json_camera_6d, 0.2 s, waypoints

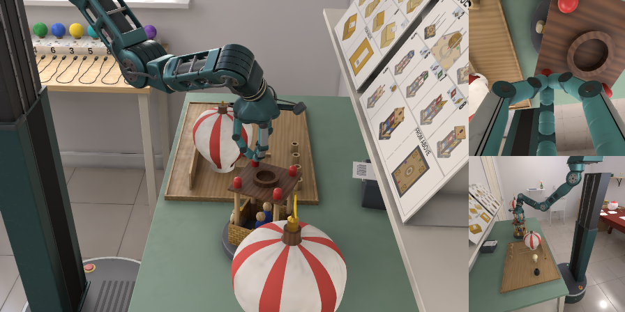R 47 -7 1157, 0 84 54, -65 41 -64, 0, tips 0 -7 152, 8 5 152, -8 4 152. Base. Camera 838, 1 -84 -54
{"arm": {"position": [0.047, -0.007, 1.157], "rotation": [0.760, 0.347, -0.550, -0.650, 0.409, -0.641], "gripper": 0.000, "thumb": [0.000, -0.007, 0.152], "index": [0.008, 0.005, 0.152], "middle": [-0.008, 0.004, 0.152]}, "base": [0.000, 0.000, 0.000]}

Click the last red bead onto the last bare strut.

{"arm": {"position": [0.046, 0.005, 1.165], "rotation": [0.759, 0.361, -0.541, -0.650, 0.406, -0.642], "gripper": 0.000, "thumb": [0.000, 0.005, 0.146], "index": [-0.006, -0.003, 0.143], "middle": [0.007, -0.005, 0.143]}, "base": [0.000, 0.000, 0.000]}
